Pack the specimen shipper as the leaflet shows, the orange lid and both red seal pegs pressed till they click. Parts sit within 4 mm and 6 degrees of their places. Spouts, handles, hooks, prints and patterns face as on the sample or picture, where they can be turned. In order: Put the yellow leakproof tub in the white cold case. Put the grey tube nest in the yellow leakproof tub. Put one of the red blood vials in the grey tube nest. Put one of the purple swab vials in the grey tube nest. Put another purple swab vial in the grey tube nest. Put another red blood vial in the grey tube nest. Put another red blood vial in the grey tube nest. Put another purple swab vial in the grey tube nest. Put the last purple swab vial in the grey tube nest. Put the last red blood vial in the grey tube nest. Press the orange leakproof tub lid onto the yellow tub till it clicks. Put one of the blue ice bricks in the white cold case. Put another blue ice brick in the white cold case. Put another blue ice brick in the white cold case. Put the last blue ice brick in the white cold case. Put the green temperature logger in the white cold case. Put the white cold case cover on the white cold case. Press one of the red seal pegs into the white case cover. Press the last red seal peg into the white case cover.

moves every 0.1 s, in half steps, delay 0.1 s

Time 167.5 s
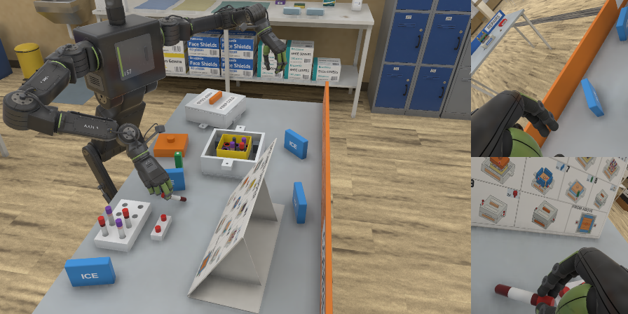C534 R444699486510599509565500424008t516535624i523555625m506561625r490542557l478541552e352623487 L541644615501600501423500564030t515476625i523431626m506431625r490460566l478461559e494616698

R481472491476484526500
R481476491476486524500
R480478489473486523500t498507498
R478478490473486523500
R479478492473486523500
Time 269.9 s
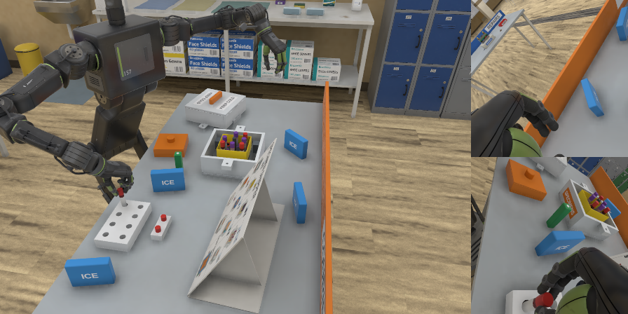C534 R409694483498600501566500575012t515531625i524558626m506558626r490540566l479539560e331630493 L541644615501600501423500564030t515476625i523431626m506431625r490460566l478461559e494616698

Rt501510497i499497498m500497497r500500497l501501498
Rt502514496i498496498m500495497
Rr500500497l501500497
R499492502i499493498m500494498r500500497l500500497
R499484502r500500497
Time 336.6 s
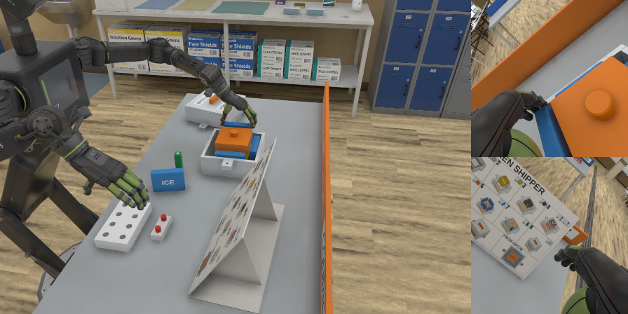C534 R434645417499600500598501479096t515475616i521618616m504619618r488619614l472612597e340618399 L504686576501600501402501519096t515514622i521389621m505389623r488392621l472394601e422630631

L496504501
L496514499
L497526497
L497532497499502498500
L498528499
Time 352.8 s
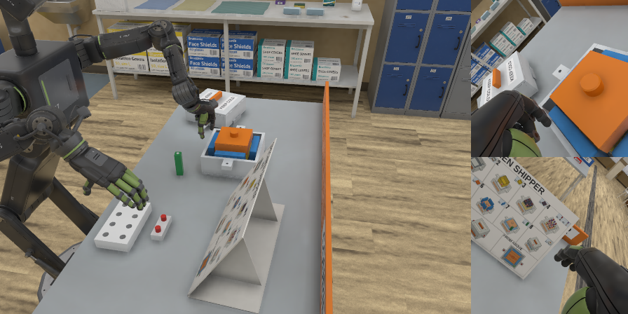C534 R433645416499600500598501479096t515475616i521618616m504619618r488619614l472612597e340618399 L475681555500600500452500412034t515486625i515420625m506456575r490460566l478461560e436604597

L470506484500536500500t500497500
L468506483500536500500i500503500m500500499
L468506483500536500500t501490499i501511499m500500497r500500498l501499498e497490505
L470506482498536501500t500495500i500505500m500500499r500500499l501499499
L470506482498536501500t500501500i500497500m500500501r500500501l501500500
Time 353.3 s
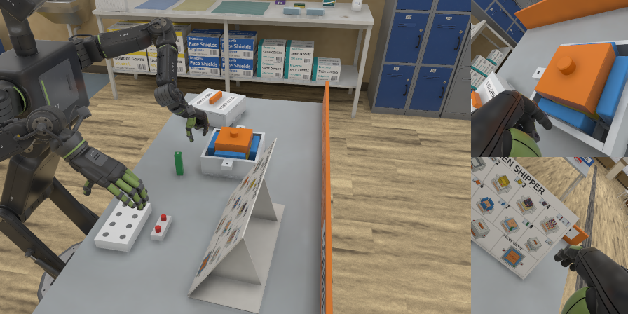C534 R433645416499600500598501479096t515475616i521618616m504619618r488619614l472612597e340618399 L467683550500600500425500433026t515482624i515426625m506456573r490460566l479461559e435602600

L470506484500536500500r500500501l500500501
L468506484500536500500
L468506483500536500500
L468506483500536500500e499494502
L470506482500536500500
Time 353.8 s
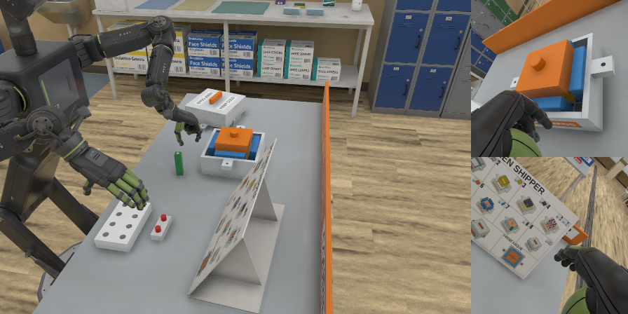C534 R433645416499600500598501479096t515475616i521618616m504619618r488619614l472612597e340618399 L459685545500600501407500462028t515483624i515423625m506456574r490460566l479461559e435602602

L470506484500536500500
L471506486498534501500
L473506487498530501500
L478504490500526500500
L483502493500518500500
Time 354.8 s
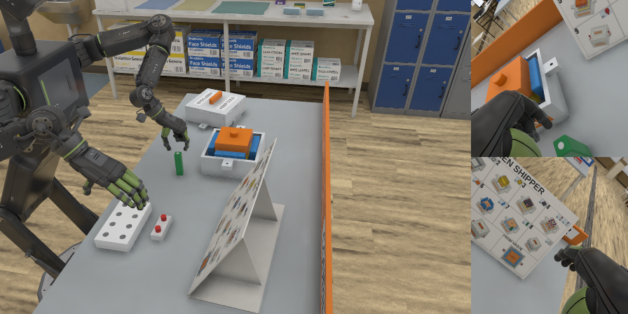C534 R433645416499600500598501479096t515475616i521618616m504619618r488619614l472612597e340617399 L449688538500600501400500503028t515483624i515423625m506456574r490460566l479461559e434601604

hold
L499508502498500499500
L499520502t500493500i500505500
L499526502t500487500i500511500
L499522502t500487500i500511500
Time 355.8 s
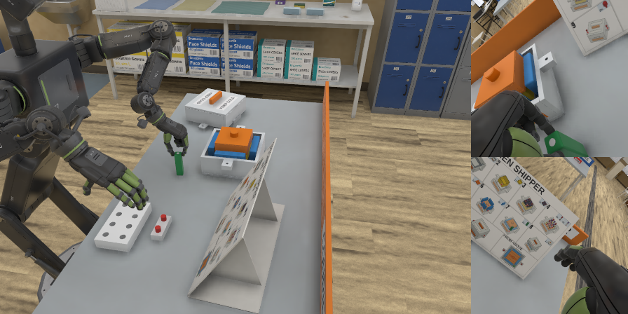C534 R433645416499600500598501479096t515475616i521618616m504619618r488619614l472612597e340617399 L449694538500600500400500503011t515471625i516435626m506456574r490460566l479461559e435606603

Lt501487496m500500497r500500497
Lt501486496i502514496m500500497r500500497l501499498
Lm500500497l500500498
Lm500500497r500500497l500500498
Lm500500497r500500497l500500498
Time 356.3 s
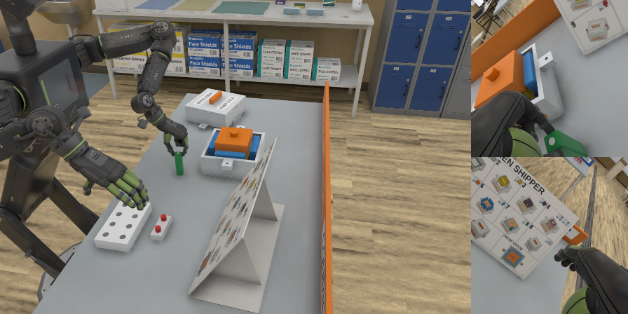C534 R433645416499600500598501479096t515475616i521618616m504619618r488619614l472612597e340618399 L449694538500600500400500503009t515470624i516435625m506456569r490460561l479460555e435606603

L499498502
L501490502m500500497r500499497l500499498
L501480502
L505464503499502498500m500500497l500499498e493470506
L513448502499504498500
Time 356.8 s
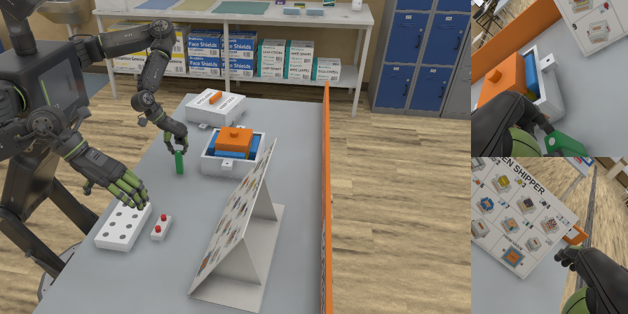C534 R434645416499600500598501479096t515475616i521618616m504619618r488619614l472612597e340617399 L450691538500600500400500503009t515470624i516435625m506456565r490459557l478459552e435605604

L526430505500504500500m500499498r499499499l500499499
L540420507500506500500
L550414508500508500500e475448528
L559414509500510500500r500498499e474452526
L567416509499510498500e476462526
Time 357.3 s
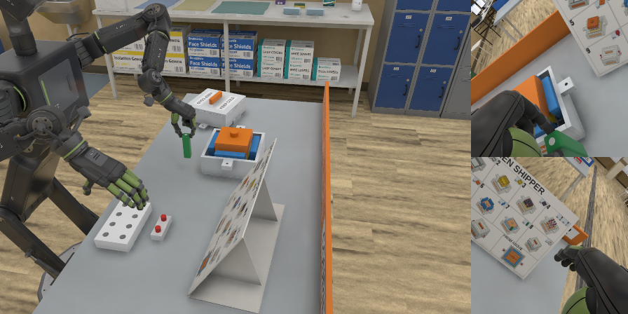C534 R433645416499600500598501479096t515475616i521618616m504619618r488619614l472612597e340618399 L460672539501600500400501509010t515470624i516435625m506455562r490458556l478458551e430593610

L570428510499510498500
L568462511499512498500
L561500509499510498500
L535534506499506498500
L511546503e512520490
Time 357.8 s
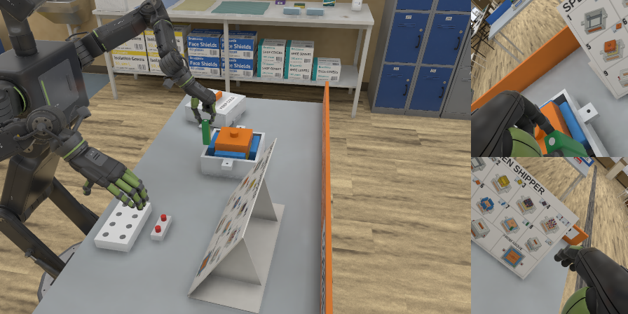C534 R433645416499600500598501479096t515475616i521618616m504619618r488619614l472612597e340618399 L477663541502600500402502518010t515470624i516435625m506455562r490457556l478458551e427589614

L499538502e510516491
L497524503
L497510503
hold
hold
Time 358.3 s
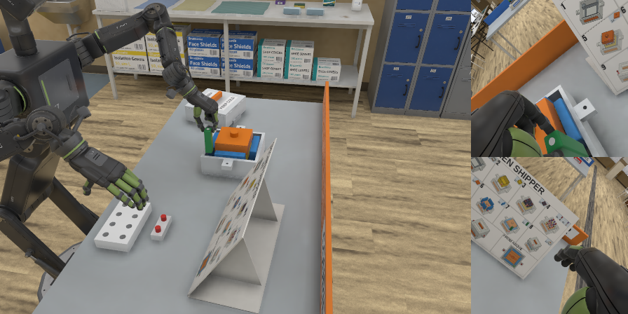C534 R433645416499600500598501479096t515475616i521618616m504619618r488619614l472612597e339618399 L478670541502600500402502519010t515470624i516435625m506455562r490457556l478458551e429593613

L499504504
L499512504
L499518504
L499520504
L497524503
L494530500
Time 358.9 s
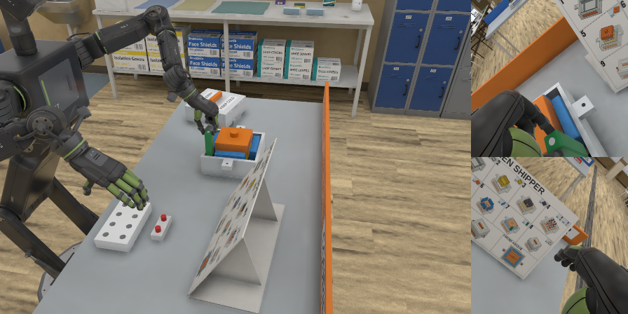C534 R433645416499600500598501479096t515475616i521618616m504619618r488619614l472612597e340618399 L478674542502600500402502519010t515470624i516435625m506455562r490457556l478458551e430595613

L494530500
L496526501
L499526502e507512488
L501528504
L501532504
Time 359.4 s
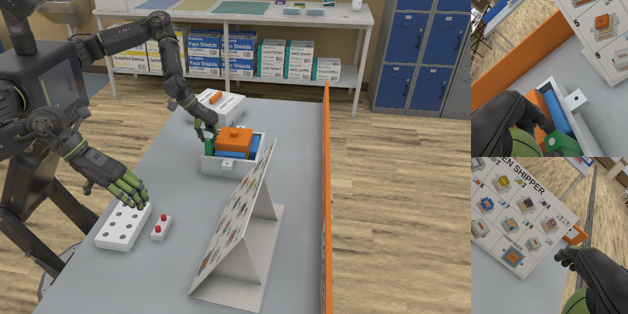C534 R433645416499600500598501479096t515475616i521618616m504619618r488619614l472612597e340618399 L478682541502600500402502519010t515470624i516435625m506455562r490457556l478458551e432600612

L501534504
L501526504500500500500
L499516502e504520499
L497508503e501516504
hold
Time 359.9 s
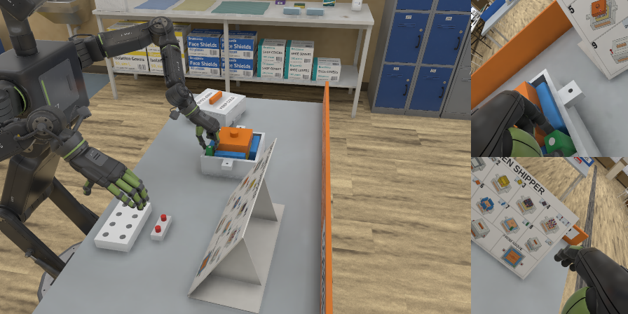C534 R434645416499600500598501479096t515475616i521618616m504619618r488619614l472612597e340618399 L478690542502600500402502519010t515470624i516435625m506455562r490457556l478458551e433605611

hold
hold
Lt502490497i501510497
L499500502t500497499i500503499
Lt500501500i500499500
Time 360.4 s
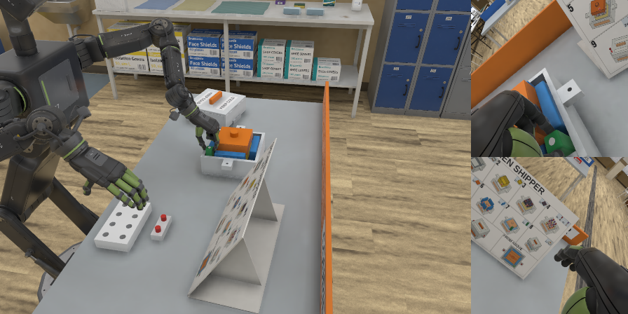C534 R433645416499600500598501479096t515475616i521618616m504619618r488619614l472612597e340618399 L478690542502600500402502519010t515470624i516435625m506455562r490457556l478458551e433606611

L498496501t500503500i501497500
L498490501
L499484502i500497500
L499474502t500502500i500499500m500501503r500501502l500501501
L499464502t500503500i499499500m500501506r500504503l501503503
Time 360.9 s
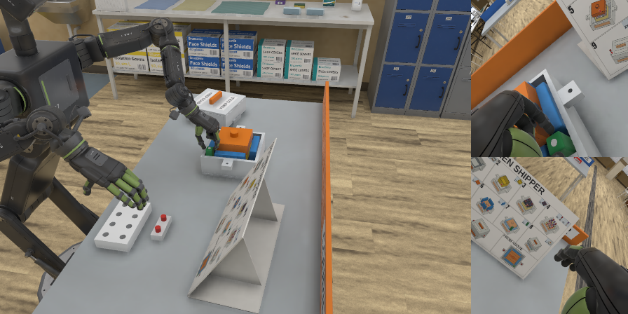C534 R433645416499600500598501479096t515475616i521618616m504619618r488619614l472612597e340618399 L478689542502600500402502519015t515473624i516432625m506455562r490457556l478458551e433605611

L499458502m500500507r500501505l500501504
L499458502m500500506r500501504l500501503
L499468502m500500502r500499505l500499504
L499482502m500500502r500501505l501501504
L499490502m500500502l501501504
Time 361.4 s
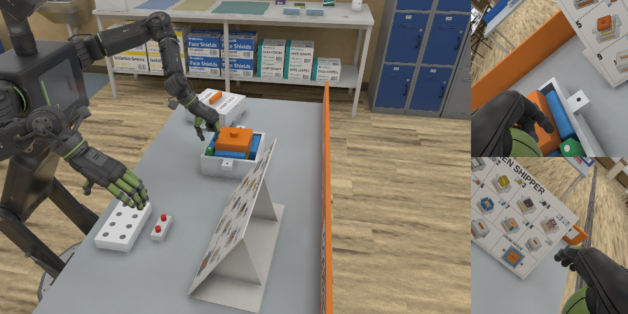C534 R433645416499600500598501479096t515475616i521618616m504619618r488619614l472612597e340618399 L478680542502600500402502518017t515476624i515430625m506456570r490459562l478460555e431601613

Lr500500502
Lm500500502r500500501
Lm500500502
Li500499501
Lt500504501i500494501m500500505
Lt500515502i500485502m499496522
Lt500527501i503476501m498474544
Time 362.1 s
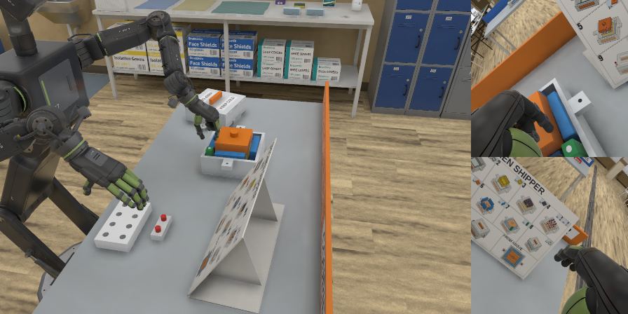C534 R433645416499600500598501479096t515475616i521618616m504619618r488619614l472612597e340618399 L478679542502600500402502519019t515477624i515428626m506456574r490460566l479461559e431600613

Lt500530498i507473498m497452545
Lt500522497i508480497m501443528
Lm502463507
Lm502481500
hold
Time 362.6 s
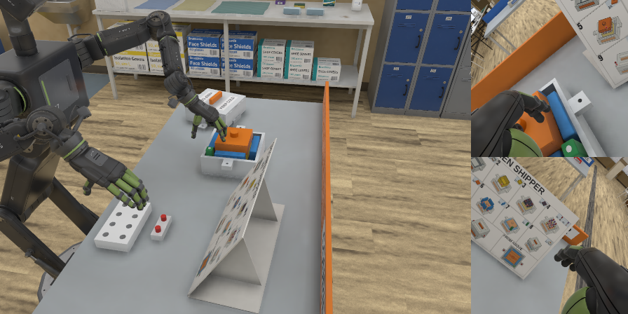C534 R433645416499600500598501479096t515475616i521618616m504619618r488619614l472612597e340618399 L478679542502600500402502519096t515511623i523395625m505400626r490460566l479461559e431600613

hold
hold
hold
L498492509t500486501i500512501m500509500e497490503
L499486517t500484501i500515501m500512500
L499486538500502500500t500486501i500513500m501511500
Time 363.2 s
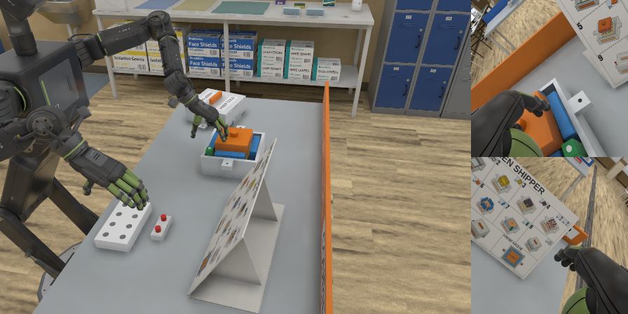C534 R433645416499600500598501479096t515475616i521618616m504619618r488619614l472612597e340618399 L478678542502600500402502519096t515509624i524398625m506396626r490460566l479461559e431599614

L499488559500504500500t500488500i500511500m501512500
L497492582500506500500t500486500i500512500m500512500
L499496601501506502500t500487500i500512500m500512500e453524589
L500500611501508502500t500489500i500511500m500512500
L498504613498508501500t500498500i500505500m500511500e436536588
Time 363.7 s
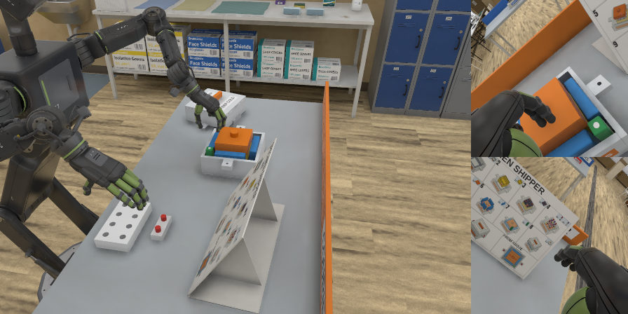C534 R433645416499600500598501480096t515475616i521618616m504619618r488619614l472612597e340618399 L478676559502600500403501522052t515485624i524420625m506416626r490460566l479461559e423600629

L498504611500508500500t500498500i500504500m500506500e430532581
L498504613500508500500t500501500m500501500e432524566
L500504613500508500500t500494499i500504499m500501499r500500499l500500499e432524558
L500506611500508500500t500498500i500501500m500502500r500500501l500499500e434532551
L500506611501508502500t501493499i500504500m500505499r500500499l500499499
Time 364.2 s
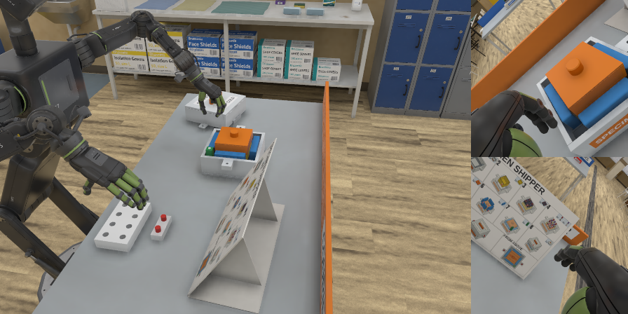C534 R433645417499600500598501479096t515475616i521618616m504619618r488619614l472612597e340618399 L478678588501600499404501530039t515481624i524428625m506425625r490460566l479461559e404608650

L500504613502508501500t500501500i500499500m500501500r500500501l500500501
L500506613502508499500
L500506611500508500500
L500504611500508500500
L499504609502510499500
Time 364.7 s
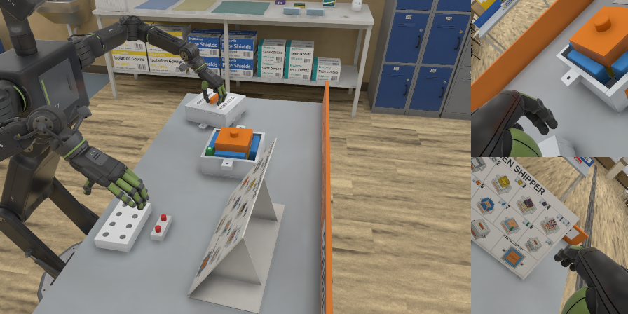C534 R433645417499600500598501479096t515475616i521618616m504619618r488619614l472612597e340618399 L478680618500600499407500536036t515479624i524428625m506428625r490460566l478461560e389615659

L498506607502510499500
L499508601502508499500
L499508586502506499500
L498508570
L499506544500504500500
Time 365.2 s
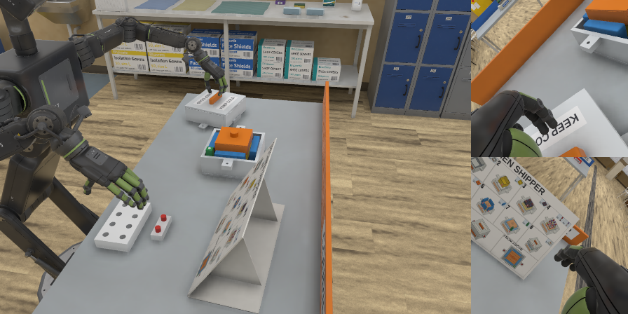C534 R433645417499600500598501479096t515475616i521618616m504619618r488619614l472612597e340618399 L478682646500600499410500543036t515479624i524428625m506428625r490460566l478461560e385617661

L499506523
L498502509
hold
hold
hold
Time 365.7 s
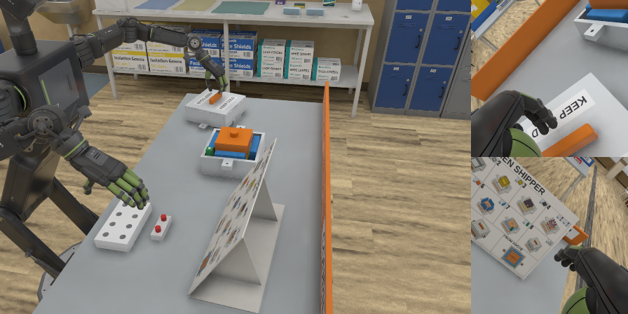C534 R434645417499600500598501479096t515475616i521618616m504619618r488619614l472612597e340618399 L478684653500600499410500544036t515479624i524428625m506428625r490460566l478461560e386617661

hold
hold
L499498496
hold
L497496497
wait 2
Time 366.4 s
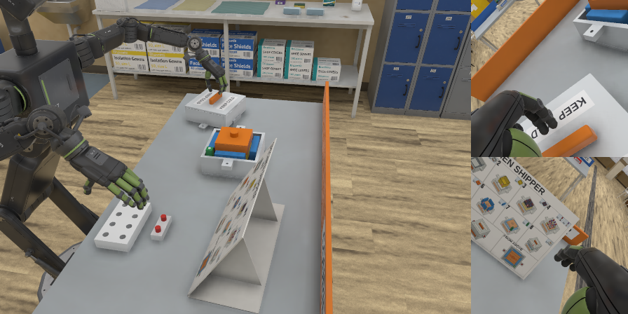C534 R434645417499600500598501479096t515475616i521618616m504619618r488619614l472612597e340618399 L478684652500600499410500544036t515479624i524428625m506428625r490460566l478461560e386617661

L498506499502500499500
L496518501
L496528501
L498534501t500496500i500504500m500504500
L498530499
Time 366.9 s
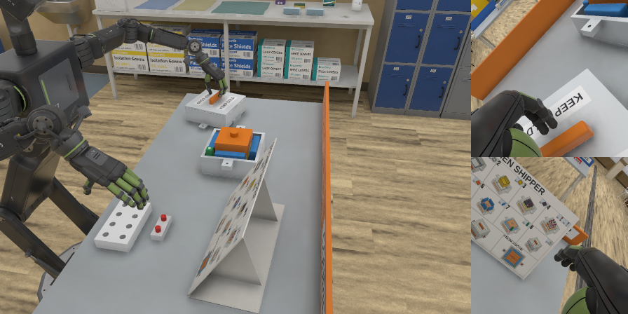C534 R433645417499600500598501479096t515475616i521618616m504619618r488619614l472612597e340618399 L478688652500600500410500544036t515479624i524428625m506428625r490460566l478461560e386617660

Re499500498 L498522499t500496500m500504500e511496495
L498512499t500497500i500504500m500504500
L498504499t500497500m500504500
L498502501t500497500i500504500m500504500
L498498501t500497500i500504500m500504500
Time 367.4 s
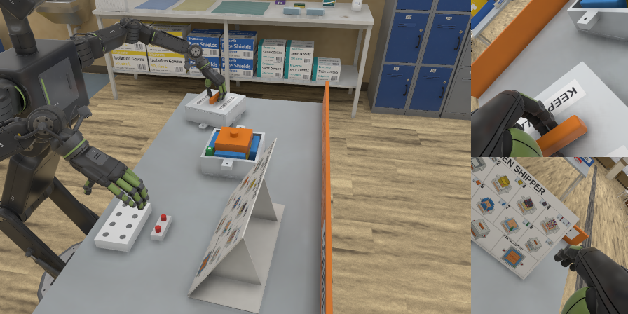C534 R434645417499600500598501479096t515475616i521618616m504619618r488619614l472612597e340618399 L478693652500600500410500544024t515473624i524434625m506434625r490460566l478461560e388617660

Lt500497500i500504500m500504500
Lt500497500i500504500m500505500
Lt500502500i500504500m500499500
Lt500498500i500501500m500501500r500500499
Lt501490498i499503499m500504498r500500498l501500498
Lt502481494i499507497m499509496r500500497
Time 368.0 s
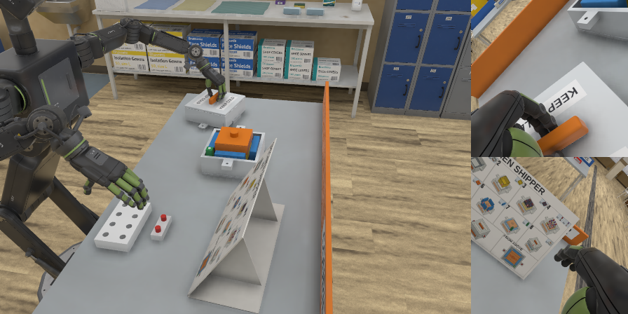C534 R434645417499600500598501479096t515475616i521618616m504619618r488619614l472612597e340618399 L478693652500600500410500544018t515471624i524439625m506438625r490460566l478461560e389617659

Lt502480493i498509497m499510496r500500497l501499497
Lt502480493i498511497m499511496r500500497
Li498511496r500500497l501500497
L498488499r500500497l500500498
L498478499i499510496r500500497l500500498
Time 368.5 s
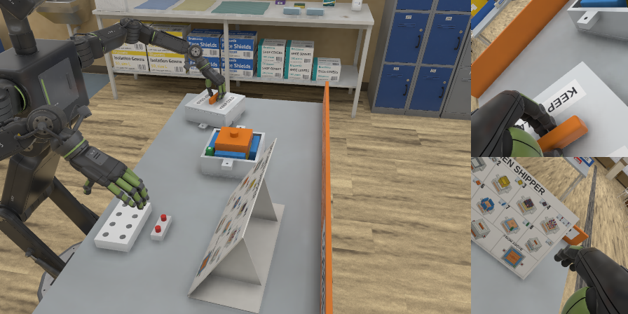C534 R433645417499600500598501479096t515475616i521618616m504619618r488619614l472612597e340618399 L478693652500600500410500544013t515468624i523440625m506440625r490460562l479460556e388617659

L500460494r500500497l500500498
L504444484
L506428465500498500500t501479492r500499498l500499498
L511424445500496500500
L516428426500494500500
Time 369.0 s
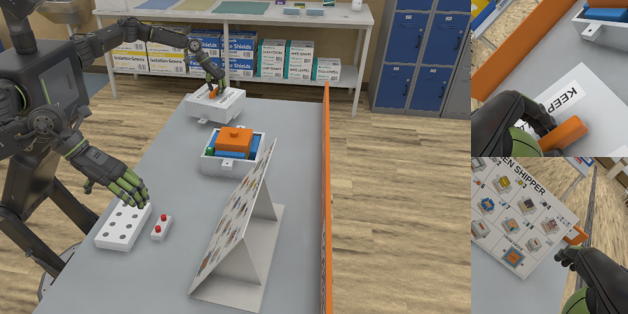C534 R434644417499600500598501479096t515475616i521618616m504619618r488619614l472612597e340618399 L479683649500600500410500544013t515468624i523440625m506440625r490460558l479460553e386616660

L518436413500494500500t501480493m500510495r499499499l500499499
L518446407500494500500
Re501500498 L520454404500492500500e535476483
L519458403500492500500r500499499e540474480
L520458404499492498500e546470474
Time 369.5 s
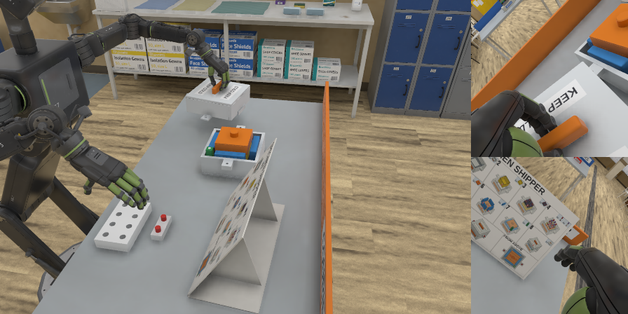C534 R434645417499600500598501479096t515475616i521618616m504619618r488619614l472612597e340618399 L484669627500600501408500538013t515468624i523440625m506440625r490458557l478459551e391612658

L519460403500492500500
L521458402500492500500
L521462402498492499500
L521462402498492499500
L519462403500492500500
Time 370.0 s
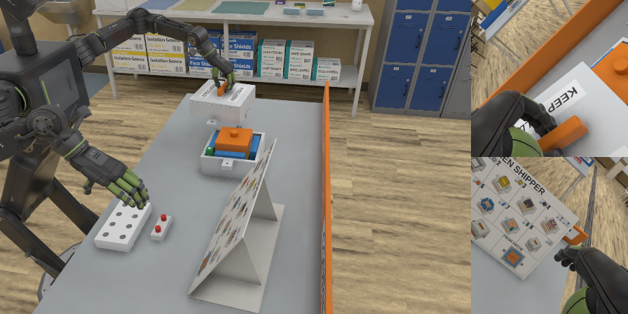C534 R434645417499600500598501479096t515475616i521618616m504619618r488619614l472612597e340618399 L491659601500600500405500531013t515468624i523440625m506440625r490458556l478459551e404604650

L519460403500492500500e555460440
L519464403499492498500
L521466402499492498500
L521480402500492500500
L520492404500492500500e549482419
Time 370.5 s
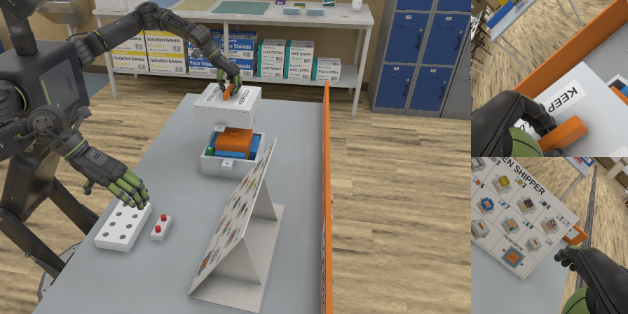C534 R434645417499600500598501479096t515475616i521618616m504619618r488619614l472612597e340618399 L497651575501600501403501524013t515468624i523440625m506440625r490458556l478459551e418596634

L516522420499494498500e541496429
L511548445499496498500e533514449
L503560474e523526472
L500554494e513522488
L497538505
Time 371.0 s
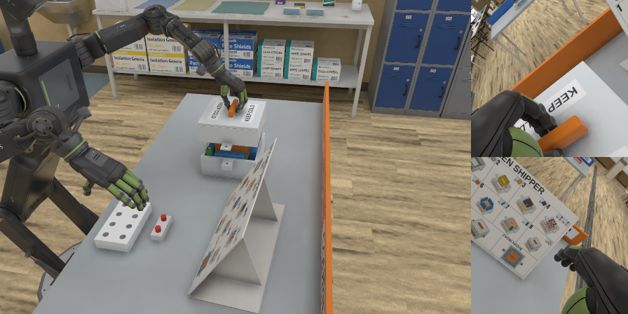C534 R434645416499600500598501479096t515475616i521618616m504619618r488619614l472612597e340618399 L501659556501600501402501520013t515468624i523440625m506440625r490458556l478459551e428596619

L497520505
L497506503
hold
hold
hold
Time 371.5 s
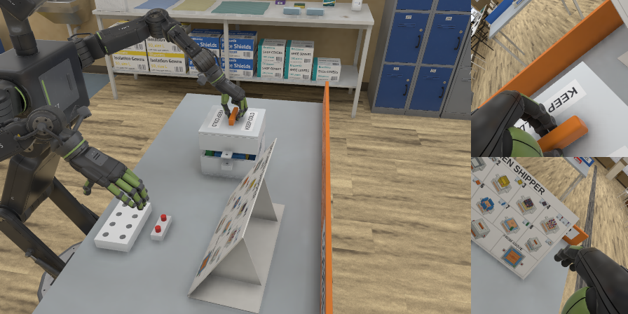C534 R433645416499600500598501479096t515475616i521618616m504619618r488619614l472612597e339618399 L501666556501600501402501520013t515468624i523440625m506440625r490458556l478459551e429599618

hold
hold
hold
L497492505
hold
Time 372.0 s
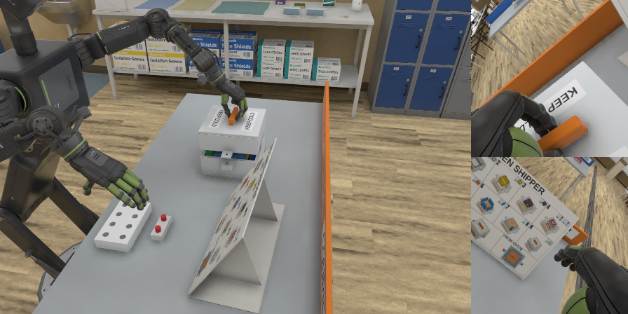C534 R434645416499600500598501479096t515475616i521618616m504619618r488619614l472612597e340618399 L501665556501600501402501520013t515468624i523440625m506440625r490458556l478459551e429599618

hold
hold
L498500501502500501500i499509497r500499499
L498504501
L498508501
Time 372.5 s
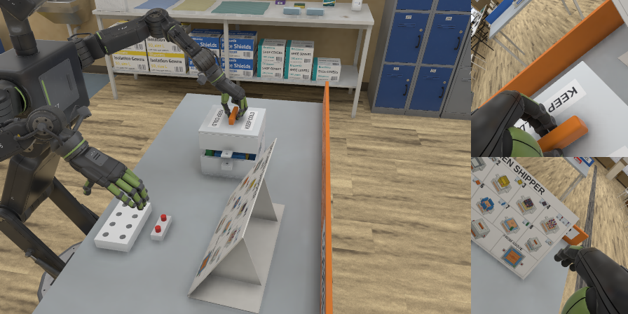C534 R433645417499600500598501479096t515475616i521618616m504619618r488619614l472612597e340618399 L501665557501600501402500520013t515468624i523440625m506440625r490458556l478459551e429599618

L498510501
L497512503
L497512503
L497512503
L498510501
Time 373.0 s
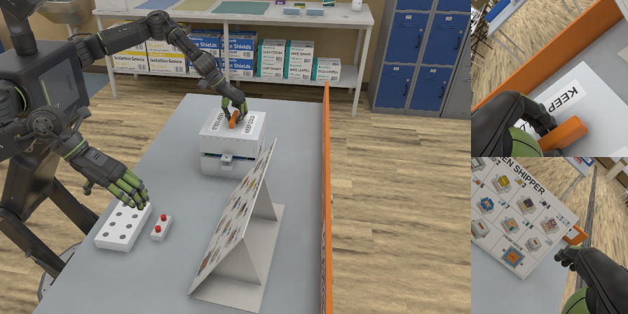C534 R434645416499600500598501479096t515475616i521618616m504619618r488619614l472612597e340618399 L501669557500600502402500520013t515468624i524440625m506440625r490457556l478459551e429601618

L496508501
L494506502
L494504502
L497502503
L497502503
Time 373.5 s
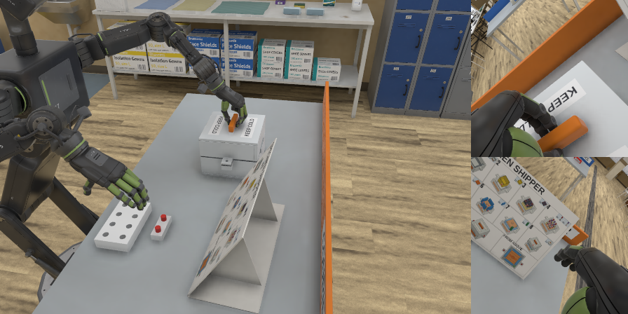C534 R434645416499600500598501479096t515475616i521618616m504619618r488619614l472612597e340618399 L501673557500600502402500520013t515468624i524440625m506440625r490457556l478459551e430602618

L499502502
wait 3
L496500501t500490497i499505499m500506498
L496502501t500501500i500501500m500501500
L497500503t500502500i500498500m500498500
L497498503t500504500i500496500m500496500
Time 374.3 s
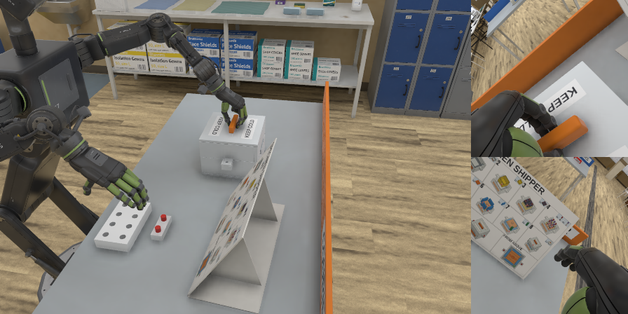C534 R433645416499600500598501479096t515475616i521618616m504619618r488619614l472612597e340618399 L501674557501600502402500520014t515469624i524439625m507440625r490457556l478459551e430603618

L497492503t500509500i500490500m500489500r500501502l500501502
L496480501t500508500i500490500m500489500r500503503l500501504
L498464501t500505500i500494500m500493500r500502506l500501503e497480497
L499456502m500499500r500501504l501501505
L499462502l501501504
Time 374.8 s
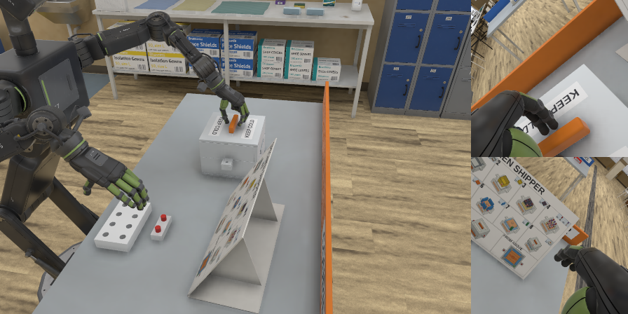C534 R433645416499600500598501479096t515475616i521618616m504619618r488619614l472612597e340618399 L501670557500600502402500520034t515477624i524429625m507428625r490460559l478460554e429601618

L499474502r500500502l501501504
L499486502r500500502l500500502
L499494502500498500500r500500502
Lr500500502l500500501
Lr500500502
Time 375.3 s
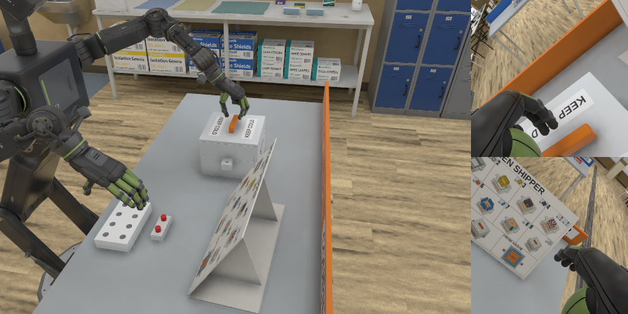C534 R433645416499600500598501479096t515475616i521618616m504619618r488619614l472612597e340618399 L501664557500600502402500519034t515478624i524429625m507429625r490460563l478461559e429598618

hold
Lt500503501i499495501m499504498
Lt500514502i497484502m498517487
Lt500525501i494473500m499527468r500500501
Lt500529498i493472497m500521458
Lt500521497i494482496m501508468
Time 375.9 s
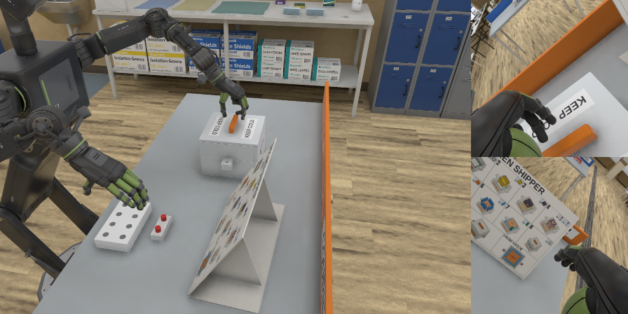C534 R433645416499600500598501479096t515475616i521618616m504619618r488619614l472612597e340618399 L501664557500600502402500519046t515491626i521413627m505447611r490460565l478461560e429598618

Lm501501481
hold
Li500499500m500501496
hold
Lm500500499
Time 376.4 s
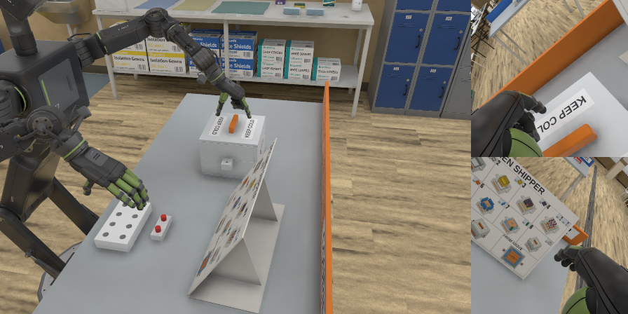C534 R433645416499600500598501479096t515475616i521618616m504619618r488619614l472612597e340618399 L501664557500600502402500519072t515512623i515394623m506456575r490460566l478461560e429598618

hold
L498496501t500488501i500508502
L496488499t500484501i500512502
L491482490500502500500i500513501
L479484473498504501500t500488500i500512500
